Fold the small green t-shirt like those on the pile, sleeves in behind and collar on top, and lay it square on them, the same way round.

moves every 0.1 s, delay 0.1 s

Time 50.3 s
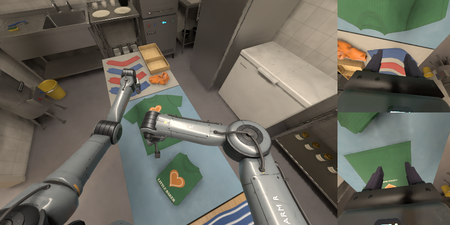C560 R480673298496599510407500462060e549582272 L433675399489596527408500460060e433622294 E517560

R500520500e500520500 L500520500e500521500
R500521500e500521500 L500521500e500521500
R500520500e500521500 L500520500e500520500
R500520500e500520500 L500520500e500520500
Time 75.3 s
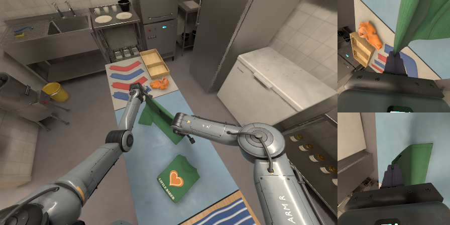C560 R527691325525589537436544437004e561584271 L449691403508585552436545437005e444630286 E517560

R490505490502500498500e490502501 L490506490501500498500
R491507490 L490507491501500497500
R490509491502500498500e492512499 L490509491502500498500
R490511491502500498500e495520497 L491511491502500498500
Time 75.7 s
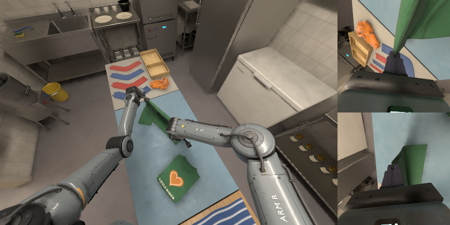C560 R523694321528588539437547438004e557585271 L445693399511584553437547438005e443635281 E517560

R490513490502500498500 L491513490502500497500
R491514491503500498500e492520496 L491514491502500497500
R491515491503500497500e492521495 L491514492502501498500
R492515491502500497500e489517496 L491515491502501498500
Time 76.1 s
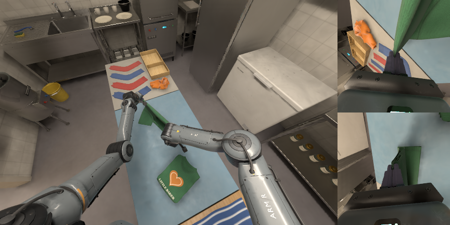C560 R519700317530585542439551440004e554594270 L441699395514582556439551440005e443640276 E517560

R491514491502500498500e489515496 L491514491502500498500
R491513491502500498500e492516495 L491514492502500498500
R492513492e494519493 L492512492502500498500
R492513492501500499500e493518493 L492512492501500498500
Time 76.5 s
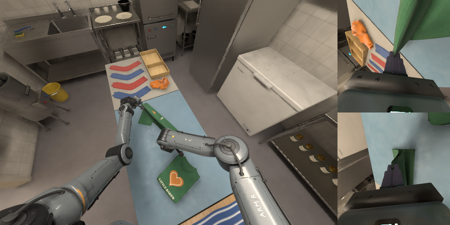C560 R515706313533583545441555441004e550602268 L437706391517580558440555442005e442643272 E517560

R492512492502500498500e493517493 L492512492501500499500
R492512492e494518492 L491512493501500499500
R492512492501500499500e496519491 L492512492501500498500
R492512493501500499500e496518490 L492513492
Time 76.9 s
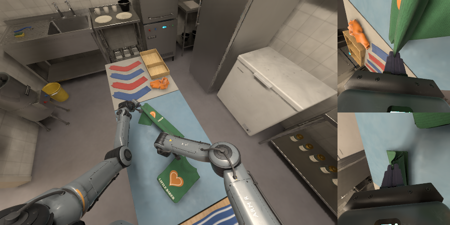C560 R511712309534582546442557442004e547610265 L433711388518579559441557442005e441644270 E517560

R493512492501500499500e494515492 L493513493501500499500
R493512493502500499500e494513492 L493511493502500499500
R493511493e496514491 L493510493
R493510493e495511493 L493511493
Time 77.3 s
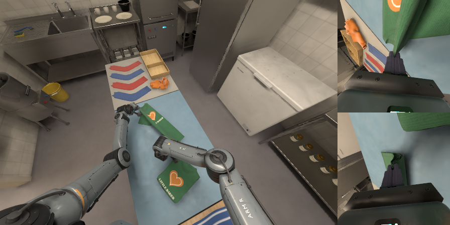C560 R508717306536581547442559443004e544617261 L430717384519577560442559443005e439646268 E517560

R494510494e495510494 L493510494
R493509494e496510493 L494509494
R494509493e496509493 L495510494
R495509494e496508494 L494510494
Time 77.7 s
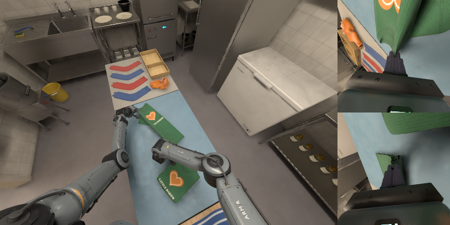C560 R505721303536581547442559443004e542622257 L427721381519577560442559443005e438647266 E517560

R494509495e497508494 L494508494
R494508494e497509493 L494508494
R495507494e497508494 L494508494
R494507494e497507494 L494507494
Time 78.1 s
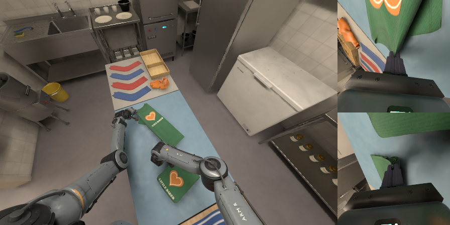C560 R502725301536581547442559443004e541625254 L424725379519577560442559443005e436647265 E517560

R494506494e497507494 L494505494
R494506494e497507494 L494505495
R494505494e497506494 L494505494
R493504494e497506494 L493505494
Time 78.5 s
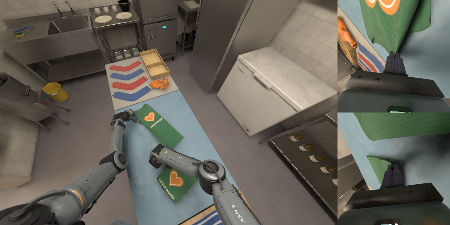C560 R500728298536580547442559443004e539628252 L422727376519577560442559443005e435648264 E517560

R493504493 L493504494
R494504493 L494504493
R494504493 L494503494
R494503494 L494503494
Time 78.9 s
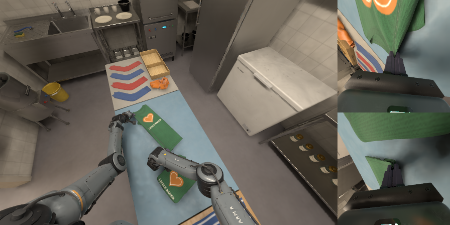C560 R497730295535581548442559443004e538631250 L419729373519577560442559443005e433649262 E517560

R496501497
L499501499
hold
L500500500
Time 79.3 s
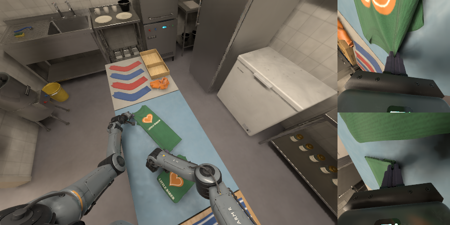C560 R495730294535581548442559443004e536631249 L418730372520577560442559443005e433650261 E517560

hold
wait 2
R505491505 L505490505500499500500
R510482510 L510481510
R514478513499499500500 L513477513
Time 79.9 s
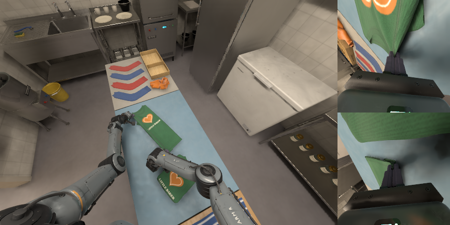C560 R496729294535581547442559443004e538631249 L418728372519577560443559443005e434650261 E517560

R513478512 L512477512499500501500
R512478512 L512478512
R512479512 L512479513
R513479513499501500500 L512479513
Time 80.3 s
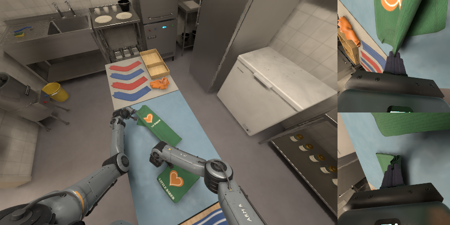C560 R502719300534581547443558442004e546628253 L424718378518578560442557442005e438649262 E517560

R512479512 L512479512499500501500
R513480512499500501500 L513479512
R512480513499500501500 L513478513499500501500
R513480513499500501500 L513479513499500501500
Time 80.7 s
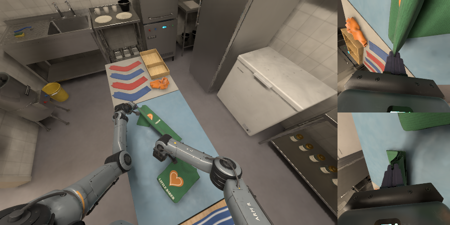C560 R507709305534582546442556441004e553625255 L429709383517579559442556442005e441647265 E517560

R512479513499500501500 L512479513499500502500
R513479513498500501500 L512480513498500502500
R513480512498500502500 L513480513498500502500
R514480513498500502500 L513479513498500502500
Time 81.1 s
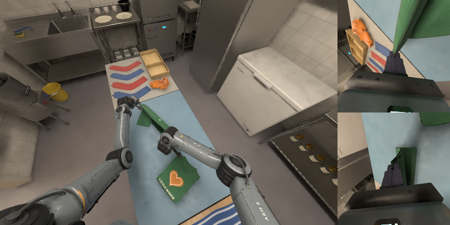C560 R512701310532584544441554440004e558621257 L434701388516580557440554441005e442645269 E517560

R513480513498500502500e512485507 L513479513498500502500
R513480514498500502500e511478511 L512479514498500502500
R512481513498500501500e510477511 L512481513498500502500
R508488507e506486506 L508489507
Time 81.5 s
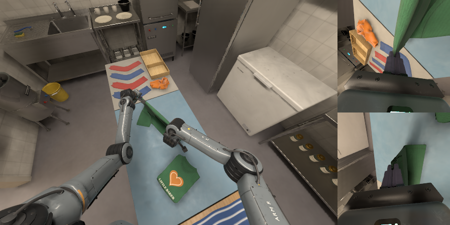C560 R518692316529586542439550439004e564615260 L440692394513583555439550439005e442640275 E517560

hold
hold
hold
hold
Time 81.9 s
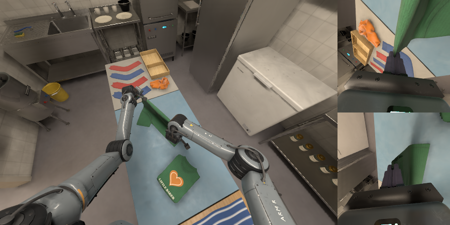C560 R520688319529587540439549438004e566611262 L442688397512584553438548438005e443639277 E517560

hold
R500500500
hold
R500500500500500501500
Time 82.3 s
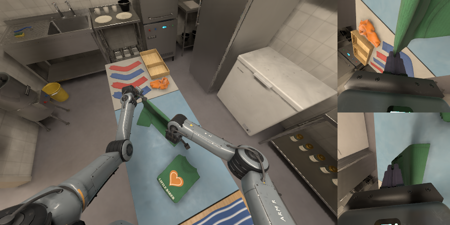C560 R521688319529587540439549438004e566611262 L443688397512584553438548438005e443639277 E517560

hold
hold
R496502497e496496503 L496502497
R492505493501501500500e492494505 L492505493501500499500
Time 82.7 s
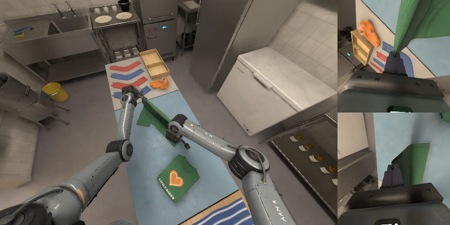C560 R521688319528587540438549438004e566611262 L443688397512584553438548438005e443639277 E517560

R489507491e490494505 L490508490
R490509490500500499500e489494505 L491509490501500499500
R491509491501500499500e488494505 L492509492502500499500
R492510491501500499500e488494504 L491510492502500499500
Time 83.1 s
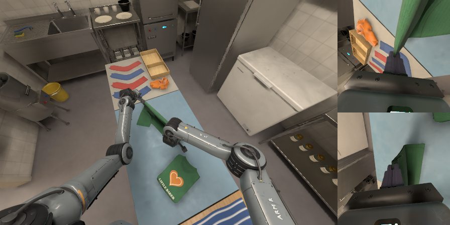C560 R516691315529587541438549439004e562608264 L439691393513583554439550439005e442642273 E517560

R491511491501500499500e486495504 L491512491501500499500
R491512492501500499500e485497503 L490512491501500498500
R491512491501500498500e486502501 L491512492502500498500
R492513491502500498500e487507498 L492513492
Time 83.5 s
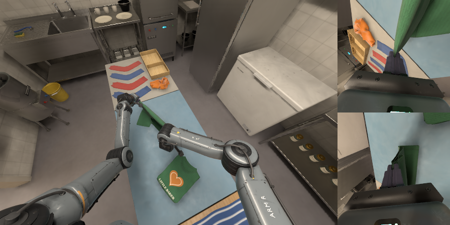C560 R513696311530585543439552440004e556606266 L435696389515581556440552440005e443644269 E517560

R492514491 L492514491501500499500
R492513492501500499500 L492513491502500498500
R492513492501500499500 L492513492
R491513491501500499500 L491513492501500499500
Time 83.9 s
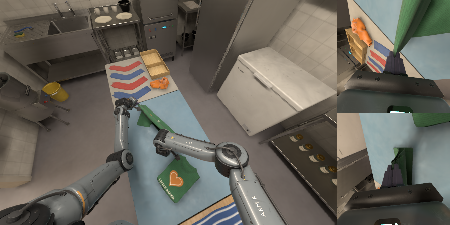C560 R509702307532584544440554441004e551610264 L431702385517580558441555441005e443646266 E517560

R491512492501500499500 L491512493501500499500
R492512492501500499500e490512493 L492513492501500499500
R493513492501500499500 L493513492501500499500
R493513492501500499500 L492513492501500499500
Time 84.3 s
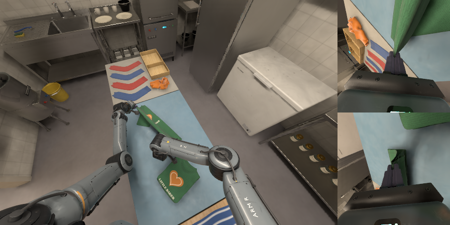C560 R505708304533583546441556442004e546615262 L427707382518579559442557442005e442648264 E517560

R492512492501500499500 L492512493501500499500
R491512492501500499500 L492512493501500499500
R492512493e492511493 L492512492
R493512493501500499500e496514491 L492512492
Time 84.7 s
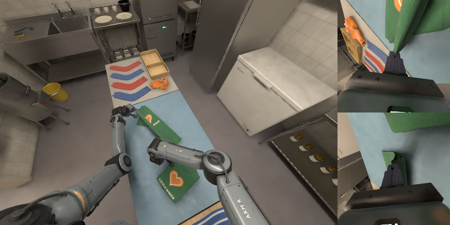C560 R502714300535581547442558443004e541619259 L424713378519578560442558443005e441649262 E517560

R493511493e497515489 L493511493
R493510493e498513490 L493510493501500499500
R494510493e498511491 L493510493
R493510493e497509493 L494510493
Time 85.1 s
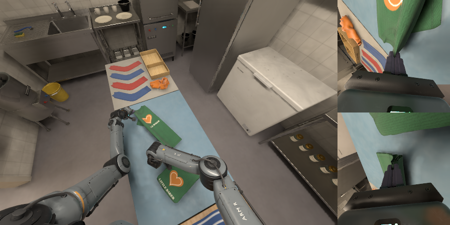C560 R498719297535581547442558443004e540625255 L421718375519577561443559443005e439650261 E517560

R493509494e496507493 L494510494
R494509494e496507493 L493509494
R494509493e497507494 L493509494
R494509493e497507494 L493509493
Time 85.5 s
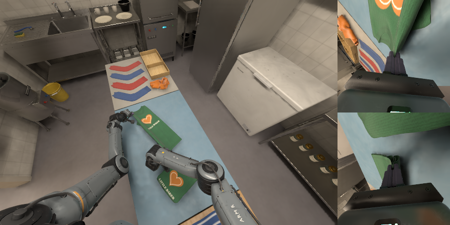C560 R496723294535581547442558443004e538629251 L418722372520577561443559443005e437650260 E517560

R494508494e497506494 L494508494
R494508494e496506494 L494508495
R494508495e496505494 L494508495
R494508494e497505494 L494507494
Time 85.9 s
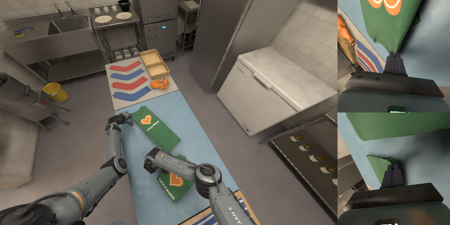C560 R493727291535581547442559443004e536631249 L415726369520577561443559443005e435651259 E517560

R494507494e497505494 L495507494
R495506495e498505495 L495507495
R497504497 L497504497
R499501499
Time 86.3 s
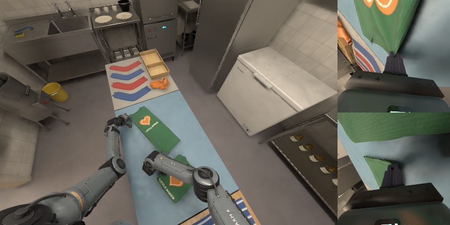C560 R490730289535581547442558443004e534634246 L413729367520577561443559443005e433651258 E517560

hold
hold
hold
R500500500500499500523 L499500500500499501523
R500500499500499499500
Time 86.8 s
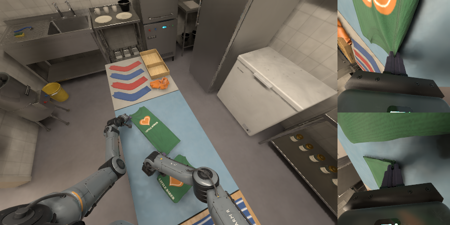C560 R490730289535581547442558443004e534634246 L412730367520577561443559443005e433651258 E517560

Re503504496 L500499499
R499499499
R500499499 L500499499499500500500
R499499500
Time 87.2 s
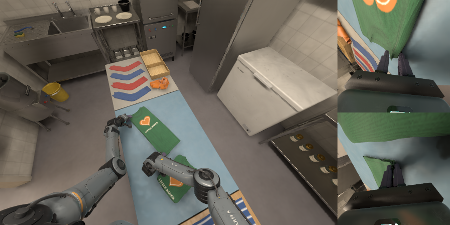C560 R490730288535581547443559443015e535635245 L412729366518577561443559443028e434652257 E517560

R499498500 L500498500
R499498499 L500498499
R499498498 L498498498
R497497496 L496497497
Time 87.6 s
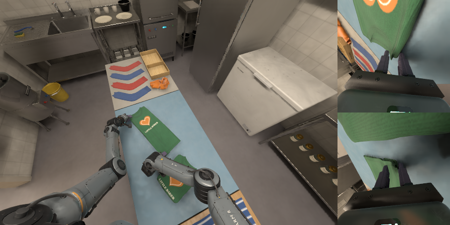C560 R490729288535580548443559443027e535635245 L412729366518578560443558442028e434652257 E517560

R495495495 L495495495
R493494494 L494494493
R493493493 L492493492
R492492492 L492493492
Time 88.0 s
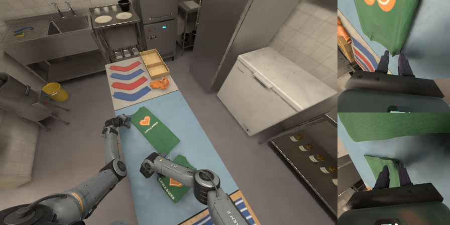C560 R488727286535580548443559443027e535636244 L410727364518578560443558442028e435653255 E517560

R494491494 L494492495
R496490496 L496490497
R498489498499500501500 L498488498499500500500
R499487499498500502500 L499487498498501501500
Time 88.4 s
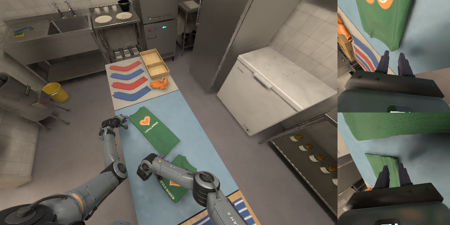C560 R485723283535581548443559443027e535638242 L407723361518578560443558442028e436653253 E517560

R499484499497500503500 L500484500497501503500
R499482499496500504500e513511488 L499482500495501504500
R499480499495500505500e514515482 L500480500493501504500
R501481500495500505500e510515481 L500480499493501504500
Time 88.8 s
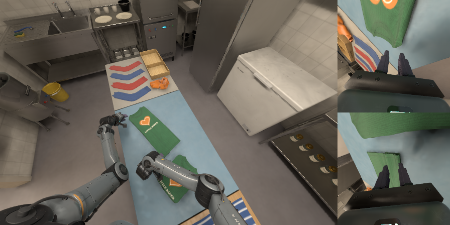C560 R484716283531584544440553440027e539641239 L407716361516581556440553440028e437654252 E517560

R501488501497500503500e505509488 L500487500
L499496500499500501500
L500500500
hold
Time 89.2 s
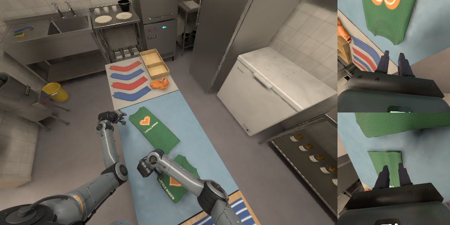C560 R484711283527588539438547437027e542645233 L407710361513585551437547438028e436653252 E517560

hold
Le489501498
L500500501e479502495
Le475502495
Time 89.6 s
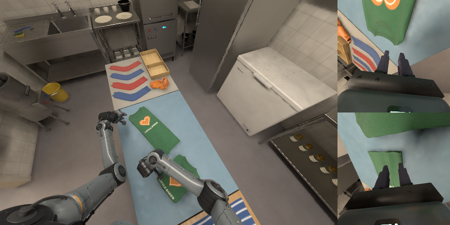C560 R484711283527588539438547437027e542645234 L407710361513585551437547437028e434654251 E517560

Le475502495
Le474500496
Le473498496
Le472497497
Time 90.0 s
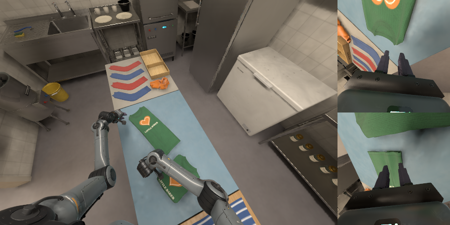C560 R484711283527588539438547437027e542645234 L407710361513585551437546437028e423654249 E517560

Le472496498
Le471494499
Le471493500
Le471491501
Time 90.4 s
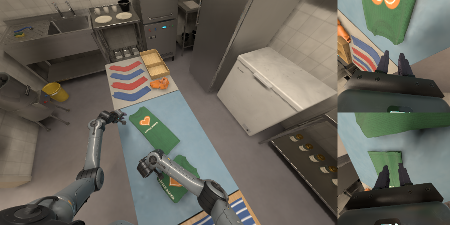C560 R484711283527588539438547437027e542645234 L407710361513585551437547437028e410653248 E517560

Le471489502
Le471487503
Le472486504
Le473485505
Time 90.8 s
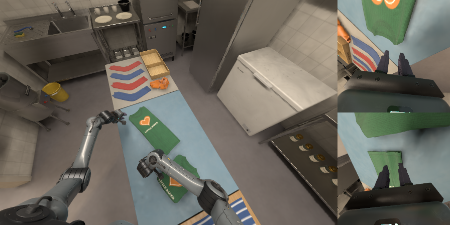C560 R484711283527588539438547437027e542645234 L407710361513585551437547437028e398648248 E517560

Le474484506
Le475482507
Le477481509
Le479480510
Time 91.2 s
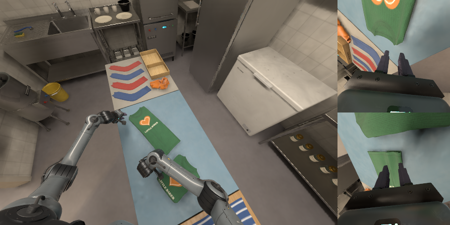C560 R484711283527588540438547437027e542645234 L407710361513585551437547437028e386640251 E517560

Le480479510
Le482479511
Le484479512
Le486479512
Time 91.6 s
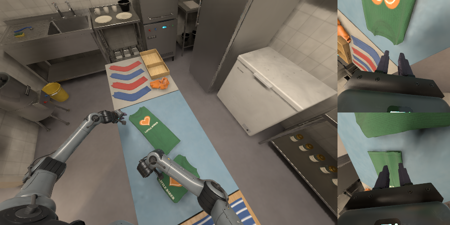C560 R484711283527588540438547437027e542645234 L406710361513585551437547437028e377631255 E517560

Le488479512
Le490480513
Le492480513
R501497503499498500540 L502498498499503501540e493482511
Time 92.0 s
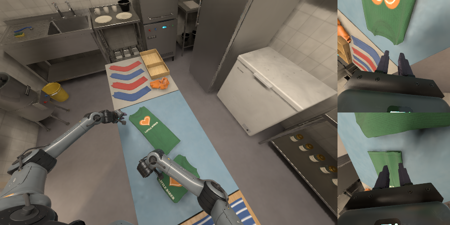C560 R484711283527588540438547437027e542645234 L407710361513585551437547437028e372622260 E517560

R503490511497492500540e507501500 L509491493498509503540e493484507
R505485518495486500540e511501500 L516485489498514505540
R507483520494484500540e510500501 L519483489498517505540
R506484520494484500540e507499502 L518484489497517505540
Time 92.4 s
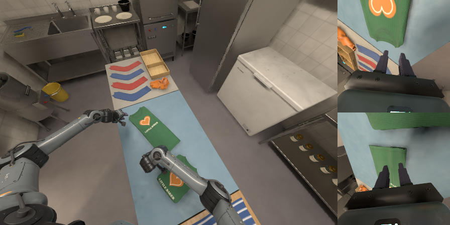C560 R486706288521590538448543426034e545645234 L411706358516587547426542447039e368615264 E517560

R506485520494484500530e504498503 L517485488497517506500
R506485519494483500500e502498504 L517485488498517506500
R506486519495483500500e500496505 L518487488498517506500
R506487520495484500500e497496506 L518488488497517506500
